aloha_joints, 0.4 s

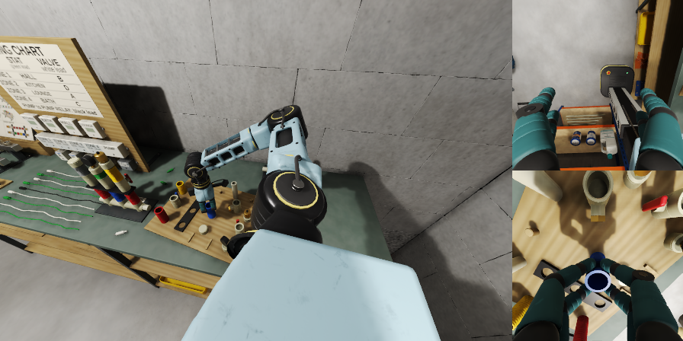R joints 100 89 -125 110 -99 66 80, 367 -425 84, 0 0 -100, -55 83 0, 5, tips 19 -10 131, 19 11 131, -19 13 130, -19 -12 131. L joints 133 77 -96 134 -57 109 -28, 292 259 396, 0 0 -100, 0 -100 0, 112, tips 19 66 131, 19 -66 131, -19 -66 131, -19 66 131. Torso joints 777. Base. Head -74 43. Camera 75 -81 662, 20 -71 -68, -96 -27 0
[2.327, 1.351, -1.668, 2.337, -0.986, 1.903, -0.491, 1.00, 0.019, 0.066, 0.131, 0.019, -0.066, 0.131, -0.019, -0.066, 0.131, -0.019, 0.066, 0.131, 1.739, 1.547, -2.189, 1.926, -1.732, 1.150, 1.397, 0.04, 0.019, -0.010, 0.131, 0.019, 0.011, 0.131, -0.019, 0.013, 0.130, -0.019, -0.012, 0.131, 0.777, 0.000, 0.000, 0.000, -1.300, 0.747]

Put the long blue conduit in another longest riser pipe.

[2.326, 1.350, -1.668, 2.336, -0.987, 1.903, -0.492, 1.00, 0.019, 0.066, 0.131, 0.019, -0.066, 0.131, -0.019, -0.066, 0.131, -0.019, 0.066, 0.131, 1.784, 1.602, -2.109, 1.974, -1.707, 1.276, 1.379, 0.00, 0.018, 0.000, 0.126, 0.019, -0.003, 0.124, -0.019, -0.001, 0.124, -0.019, 0.003, 0.124, 0.777, 0.000, 0.000, 0.000, -1.297, 0.747]
